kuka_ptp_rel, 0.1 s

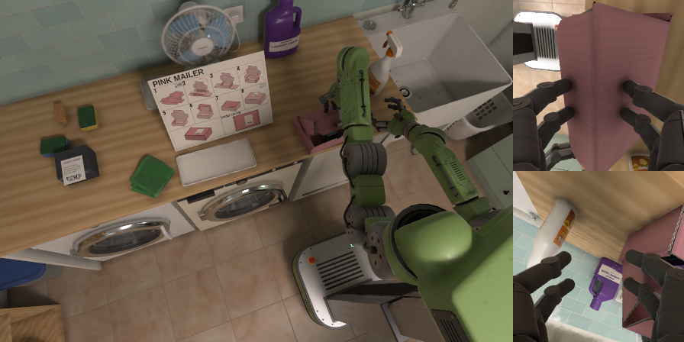R joints -3 -57 76 75 9 -41 -108, 551 -179 1026, 85 3 -52, -29 86 -43, 60, tips 18 -38 146, 18 38 147, -18 38 146, -18 -38 147. L joints -19 28 57 18 57 -140 -103, 575 15 1061, -12 0 -99, 99 5 -12, 55, tips 19 34 147, 18 -37 147, -18 -37 147, -18 35 146. Torso joints 824. Base. Camera 114 508 2021, 34 -14 -93, -33 -94 2

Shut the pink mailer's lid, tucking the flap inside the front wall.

R: PTP_REL {A1 0.11, A2 1.88, A3 1.08, A4 -1.40, A5 1.79, A6 -5.26, A7 -1.50}
R: GRIP(60.0)
L: GRIP(51.9)
L: SET_thumb({thumb_x 0.0, thumb_y 1.2, thumb_z 0.3})
L: SET_middle({middle_x 0.0, middle_y -1.5, middle_z 0.2})
